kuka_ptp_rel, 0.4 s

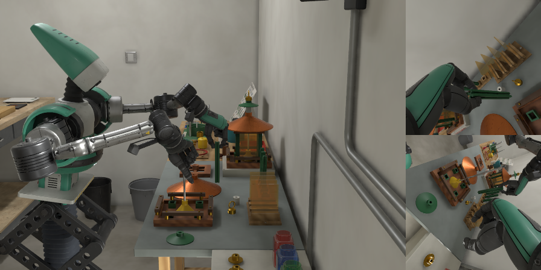R joints 118 86 -97 109 126 -68 -87, 471 -296 241, 46 6 -89, -13 99 0, 23, tips 15 21 124, 15 73 125, 7 43 74, -10 40 66, -21 39 60. L joints 97 16 -73 93 45 -109 56, 549 29 250, 1 34 -94, -100 0 -1, 4, tips 15 -33 124, 16 -59 125, 7 -45 62, -10 -43 56, -22 -42 51. Torso joints 226. Base. Camera 573 -1692 700, -4 97 -23, 100 4 -1

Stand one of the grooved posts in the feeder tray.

R: PTP_REL {A1 -0.09, A2 -0.03, A3 -0.08, A4 0.03, A5 -0.05, A6 0.12, A7 -0.02}
R: GRIP(23.2)
L: PTP_REL {A1 10.13, A2 -8.63, A3 -12.84, A4 -0.02, A5 12.80, A6 2.80, A7 15.74}
L: GRIP(0.0)
